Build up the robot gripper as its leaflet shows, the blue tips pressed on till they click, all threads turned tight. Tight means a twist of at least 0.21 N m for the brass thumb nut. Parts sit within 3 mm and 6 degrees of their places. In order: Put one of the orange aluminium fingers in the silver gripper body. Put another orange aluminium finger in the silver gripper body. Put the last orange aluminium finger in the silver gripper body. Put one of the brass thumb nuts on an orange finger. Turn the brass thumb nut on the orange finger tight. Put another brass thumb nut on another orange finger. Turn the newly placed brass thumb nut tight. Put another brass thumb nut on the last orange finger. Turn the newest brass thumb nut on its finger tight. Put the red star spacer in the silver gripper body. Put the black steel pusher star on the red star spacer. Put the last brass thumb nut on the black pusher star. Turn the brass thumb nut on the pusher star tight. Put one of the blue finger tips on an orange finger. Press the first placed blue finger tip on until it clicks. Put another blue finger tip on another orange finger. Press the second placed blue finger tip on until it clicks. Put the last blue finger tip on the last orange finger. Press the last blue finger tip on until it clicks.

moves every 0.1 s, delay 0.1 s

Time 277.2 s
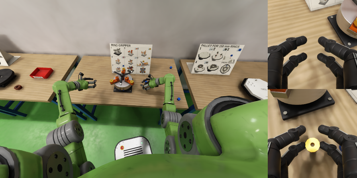C557 R523671375431566529539500592021t518481647i518518647m482521648r482479647e552628281 L413652367532564570591500458019t518518647i518482647m482482647r482518646e433603258

R499456499m500492497
R496450500r500508497
R481456503500500500500m500492497
R465466507m500492497r500509497
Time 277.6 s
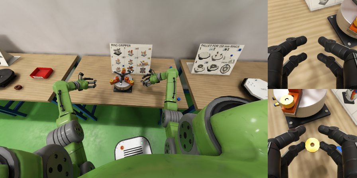C557 R522654375431566529539500592021t518481647i518518647m482520647r482479647e552624282 L413652367532564570591500458019t518518647i518482647m482482647r482518646e433603258

R455473509m500491497
R451477510501500500500r500509497
R450480510r500510497
R451479510m500490497
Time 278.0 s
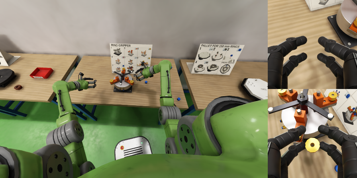C557 R504642379432567529539500592021t518481647i518518647m482520647r482479647e547620286 L413652367532564570591500458019t518518647i518482647m482482647r482518646e434603258

R452479510
R452480510r500511497
R456485509m500489496r500511496
R464491507
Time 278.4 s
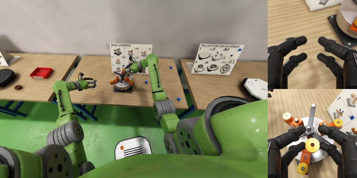C557 R485635383432567529539500592021t518481647i518518647m482520647r482480647e539615293 L413652367532564570591500458019t518518647i518482647m482482647r482518646e434603258

R479503503r500512496
R492512501
R500511499m500488496
Rr500513496
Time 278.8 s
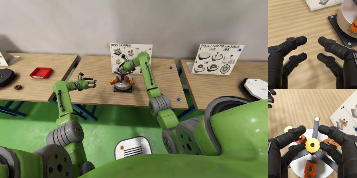C557 R472634386432567529539500592021t518481647i518518647m482520647r482480647e535614296 L413652367532564570591500458019t518518647i518482647m482482647r482518646e434603258

hold
Re499503504
Rm500487496
Rr500514496
